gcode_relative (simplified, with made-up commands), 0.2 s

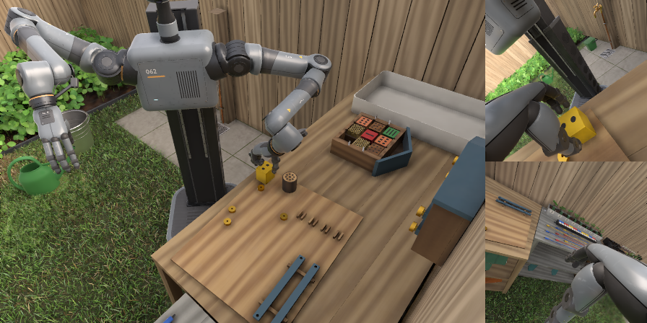R 452 -260 324, 0 1 -100, 94 34 1, 96, tips 17 -13 122, 29 106 123, 6 107 125, -18 107 121. L 294 303 75, -1 0 -100, 70 72 -1, 59, tips 17 -10 124, 27 -86 125, 6 -84 125, -13 -40 67. Base. Camera 1196 232 946, -73 -1 -68, 3 100 -5

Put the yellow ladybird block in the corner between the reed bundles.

T2 G91 G1 X-0.6 Y0.0 Z-3.1 A0.0 B0.0 C0.0 S59.7
T2 M100 (thumb) 0.0 4.3 0.0
T2 M100 (index) -0.1 1.3 -0.2
T2 M100 (middle) 0.0 -2.1 -0.3
T2 M100 (ring) 0.0 0.0 1.9
